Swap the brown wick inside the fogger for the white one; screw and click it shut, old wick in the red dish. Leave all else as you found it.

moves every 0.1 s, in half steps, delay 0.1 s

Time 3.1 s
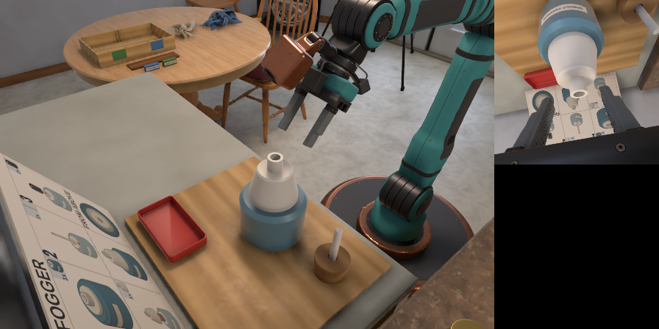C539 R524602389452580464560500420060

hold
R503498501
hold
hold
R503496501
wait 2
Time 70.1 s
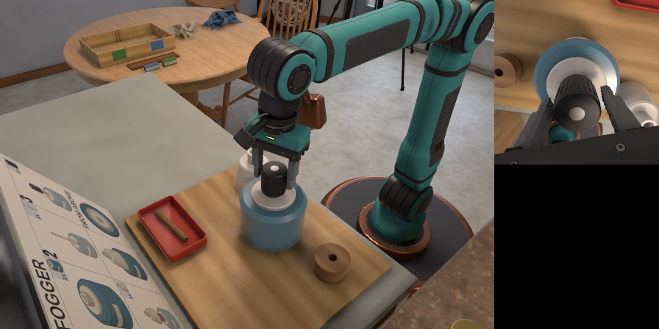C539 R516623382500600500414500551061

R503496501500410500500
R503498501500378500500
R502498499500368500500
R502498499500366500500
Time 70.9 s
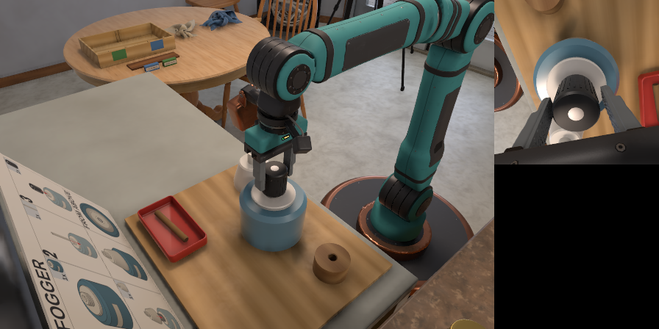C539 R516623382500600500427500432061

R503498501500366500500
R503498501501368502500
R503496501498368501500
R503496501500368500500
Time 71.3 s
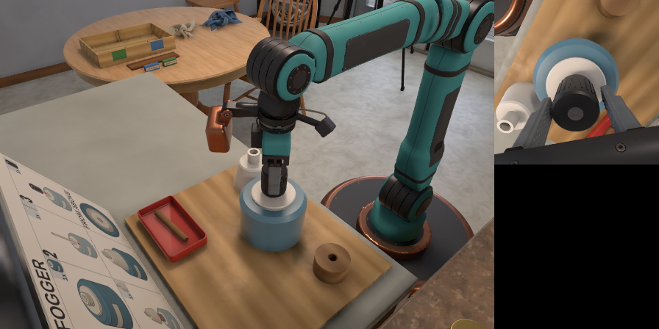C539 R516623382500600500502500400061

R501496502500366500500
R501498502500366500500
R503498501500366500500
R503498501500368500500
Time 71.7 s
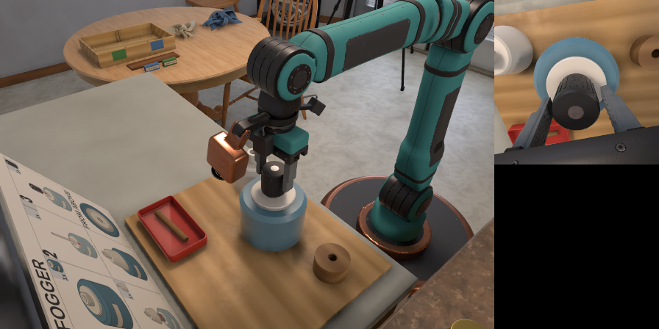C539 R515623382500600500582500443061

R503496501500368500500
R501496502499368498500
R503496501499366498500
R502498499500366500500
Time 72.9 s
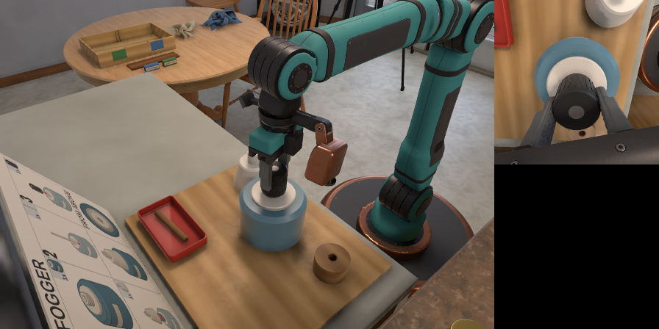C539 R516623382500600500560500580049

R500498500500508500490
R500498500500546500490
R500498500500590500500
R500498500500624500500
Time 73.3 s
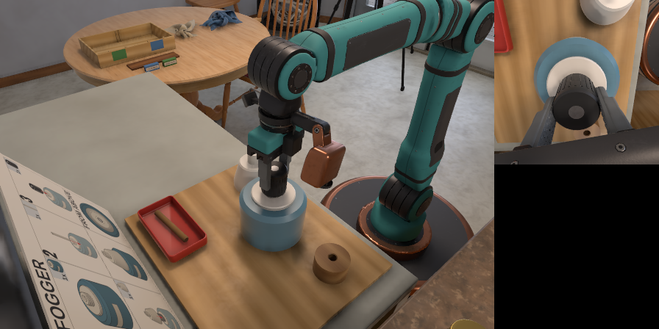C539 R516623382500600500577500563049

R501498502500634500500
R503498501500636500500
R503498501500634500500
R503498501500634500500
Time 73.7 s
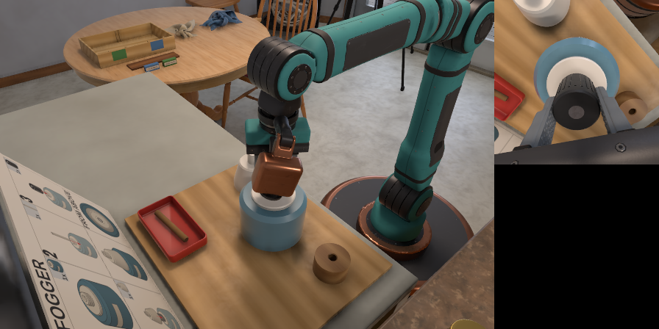C539 R515623382500600500600500495049

R503498501498632501500
R503498501498634501500
R503498501498634501500
R503498501500634500500
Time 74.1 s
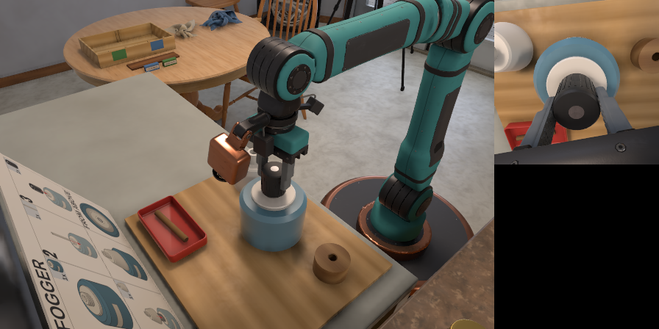C539 R515623382500600500563500423049

R503498501498632501500
R503498501498632501500
R504498498498634501500
R504498498500634500500
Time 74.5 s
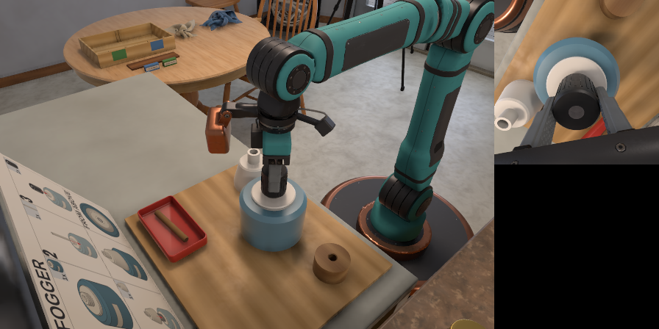C539 R515623382500600500485500401049

R504498498500634500500
R504498498498632501500
R504498498498632501500
R502498499500634500500
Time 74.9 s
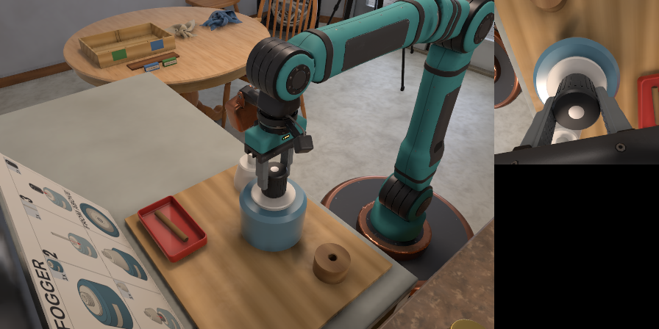C539 R515623382500600500411500453049

R502498499500634500500
R502498499501634502500
R502498499501626502500
R501498497501586502500
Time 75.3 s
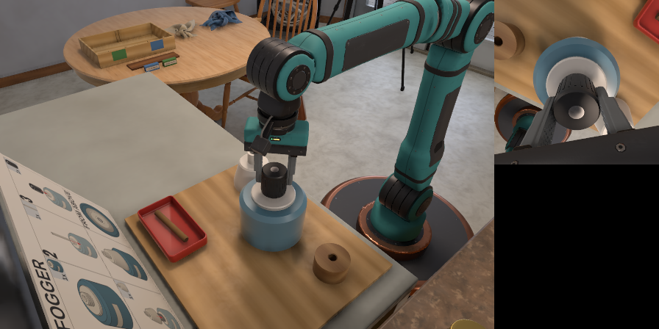C539 R516624382500600500403500525049

R501498497500542500500
hold
hold
hold
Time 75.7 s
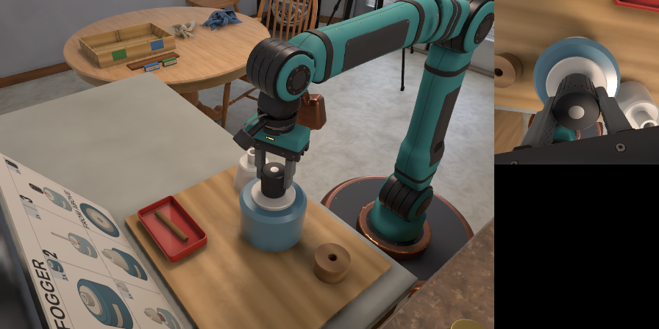C539 R516624382500600500414500551049

R502498499501498502512
hold
hold
R503496501498500501500
R503496501498476501500
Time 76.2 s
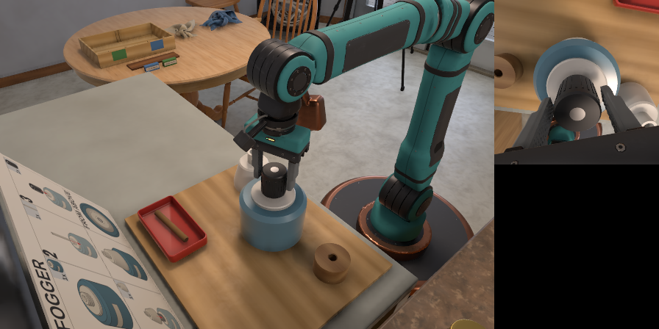C539 R515624382500600500414500551061

R503496501500430500500
R503498501500390500500
R503498501500370500500
R503498501500368500500
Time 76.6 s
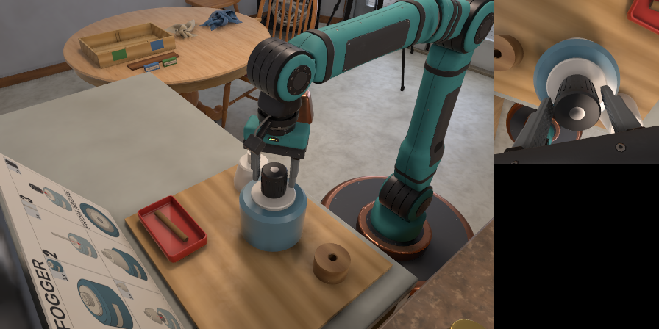C539 R515624382500600500402500518061

R503498501501366502500
R503498501501366502500
R503498501500366500500
R503496501500368500500
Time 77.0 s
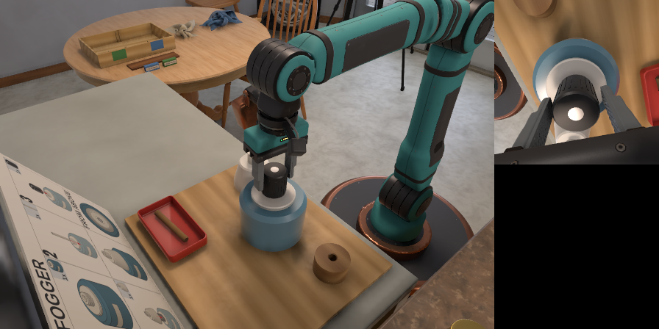C539 R515624382500600500420500439061

R503498501500368500500
R503496501498368501500
R503498501498366501500
R501498502498366501500
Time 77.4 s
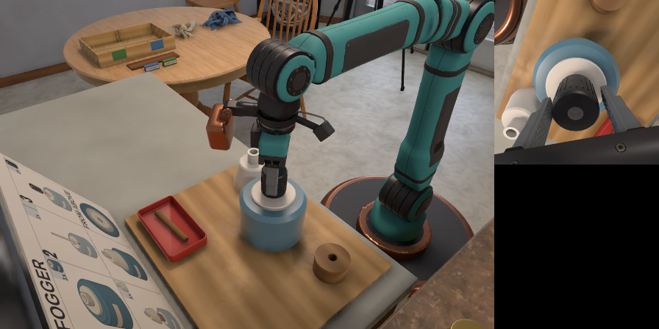C539 R516624382500600500491500400061

R503498501500366500500
R503496501500368500500
R503496501500368500500
R503498501498366501500
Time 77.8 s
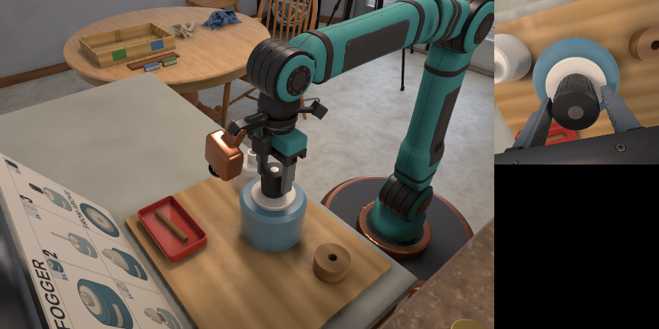C539 R515624382500600500575500434061

R503498501500366500500
R503498501500366500500
R501498502500368500500
R501498502500368500500
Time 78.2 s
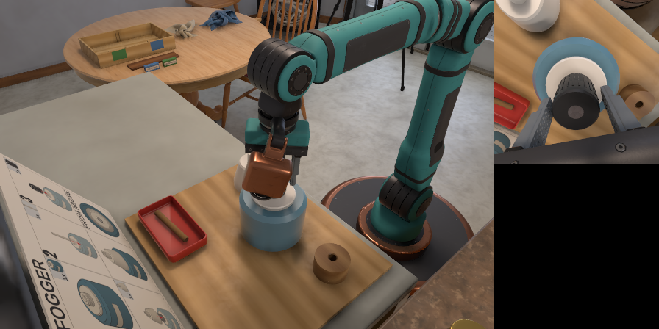C539 R516624382500600500599500512061

R503496501500368500500
R503496501500392500500
R503498501500436500500
hold
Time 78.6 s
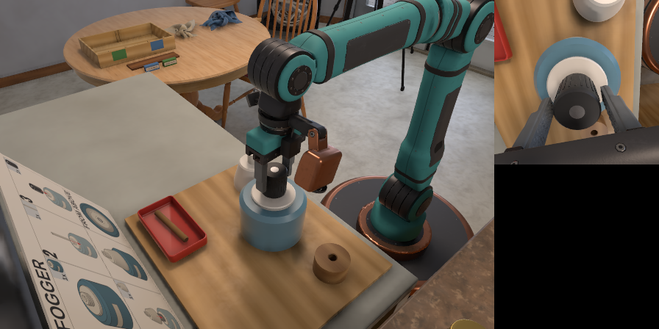C539 R516624382499600500568501573061

hold
R503496501500500500460
R503496501500500500460
R503496501500500500460
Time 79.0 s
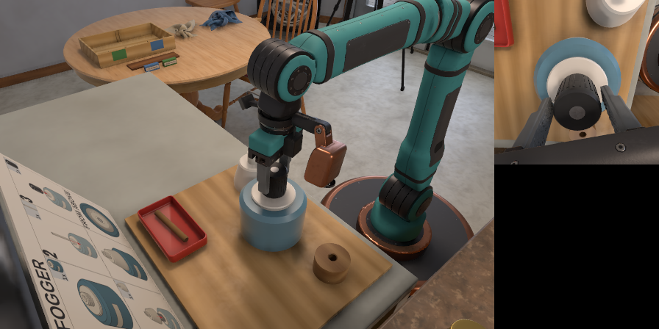C539 R516624382500600500560500580049

R502498499500500500490
R502498499500526500490
R502498499500570500490
R502498499500610500500
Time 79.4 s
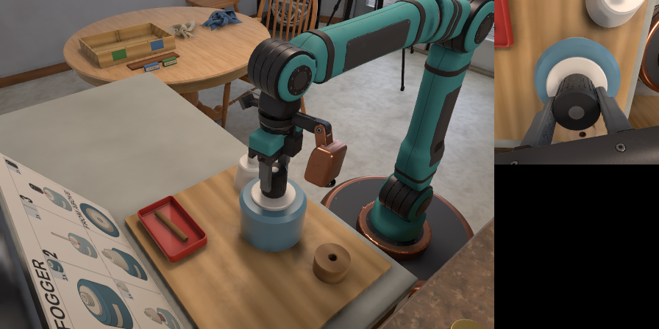C539 R516624382500600500566500575049

R502498499500630500500
R502498499500634500500
R502498499500634500500
R503498501500634500500
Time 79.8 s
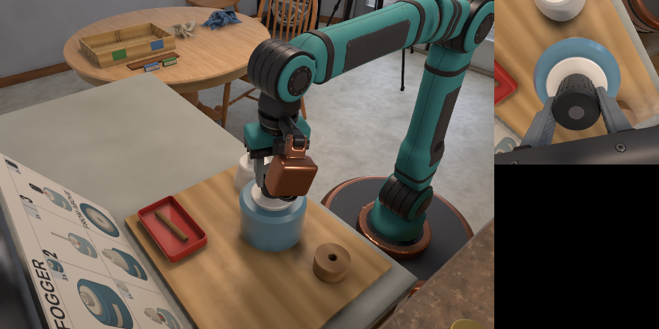C539 R515624382500600500599500517049

R503498501498636501500
R503498501498636501500
R502498499498634501500
R502498499498632501500
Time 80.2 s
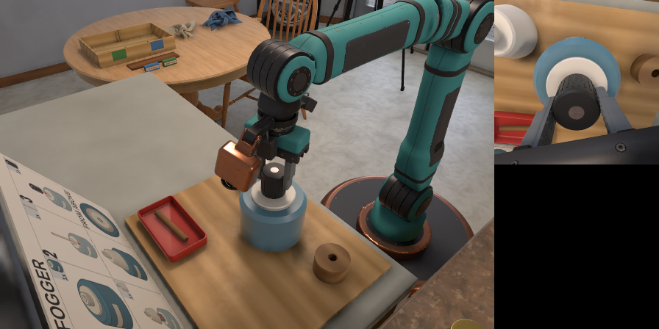C539 R515624382500600500578500437049

R502498499498634501500
R504498498498634501500
R504498498498634501500
R504498498498632501500
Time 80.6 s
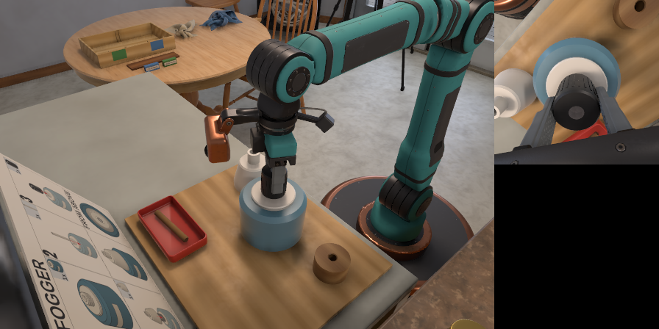C539 R515624382500600500495500400049

R504498498498632501500
R502498499499634503500
R502498499499634503500
R502498499499634503500
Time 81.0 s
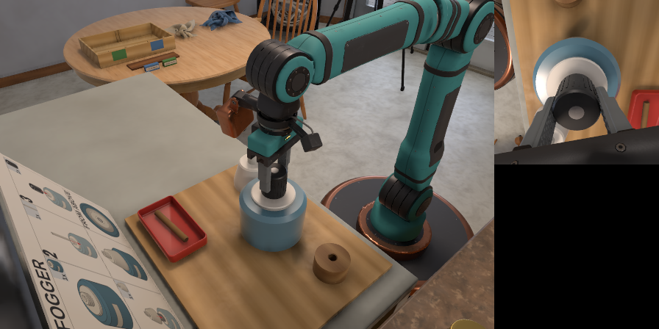C539 R515624382501600500423501436049

R502498499499632503500
R502498499501632502500
R502498499501634502500
R502498499501608502500
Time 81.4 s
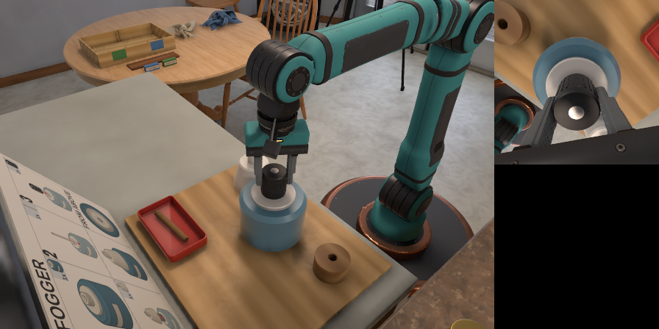C539 R515624382501600500400501504049

R502498499501564502500
hold
hold
R502498499501500502500
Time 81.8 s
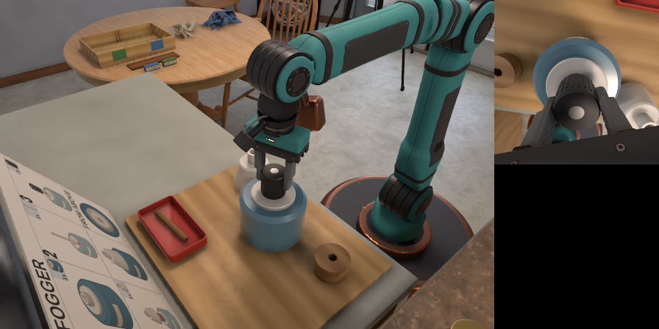C539 R516624382500600500414501551049

hold
hold
R502498499501498502512
hold
hold
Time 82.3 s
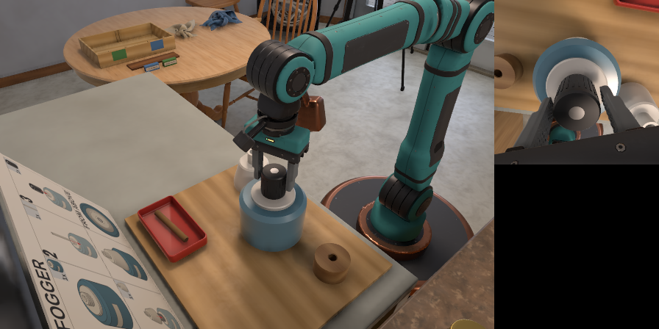C539 R515625382500600500414500551061

R503496501
R503496501500476500500
R503496501500432500500
R503498501500390500500
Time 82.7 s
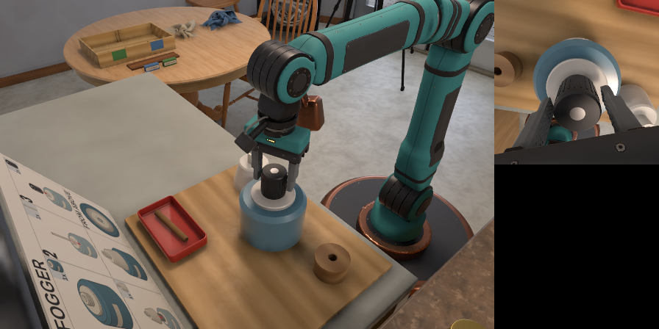C539 R515624382500600500410500544061

R503498501500370500500
R503498501500366500500
R503498501500368500500
R503496501500368500500
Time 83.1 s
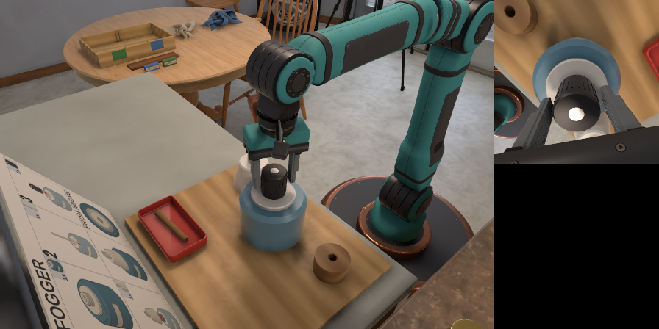C539 R515624382500600500406501467061

R503496501499366503500
R503498501499366503500
R503498501498366501500
R503498501500368500500
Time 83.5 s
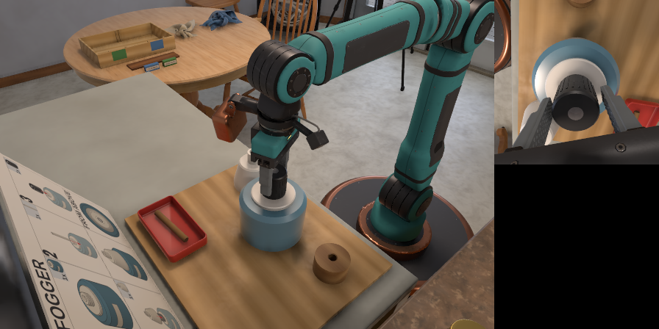C539 R515624382500600500461500408061

R501498502500368500500
R503498501500368500500
R503496501500366500500
R503496501500366500500
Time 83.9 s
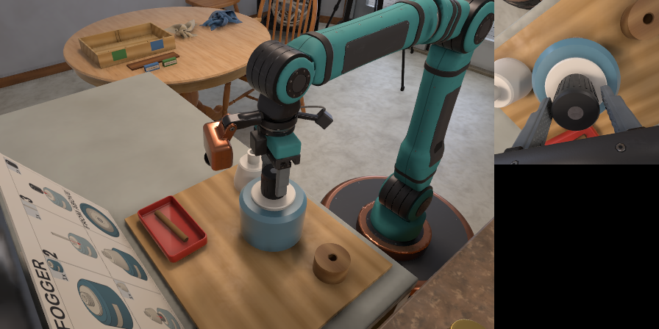C539 R515625382500600500542500409061

R503496501498366501500
R503498501498368501500
R503498501500368500500
R501498502500368500500
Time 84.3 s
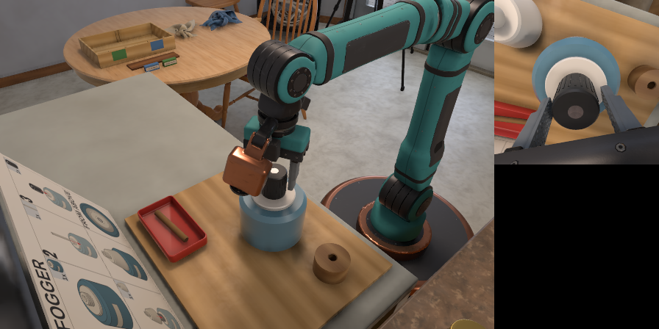C539 R516624382500600500598500481061

R501498502500366500500
R501498502500392500500
R503498501500436500500
hold
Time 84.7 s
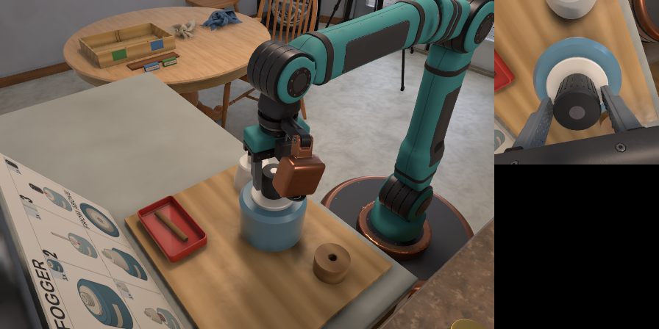C539 R515625382499600500588501547061

hold
R503496501500500500460
R503496501500500500460
R503496501500500500460
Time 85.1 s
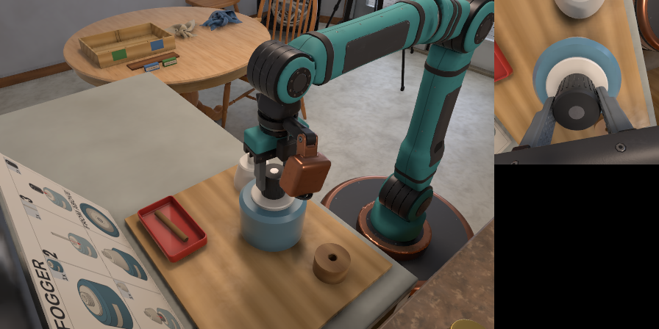C539 R515625382499600500587501549049

R503496501500500500490
R503496501500526500490
R503498501500570500490
R503498501500610500500
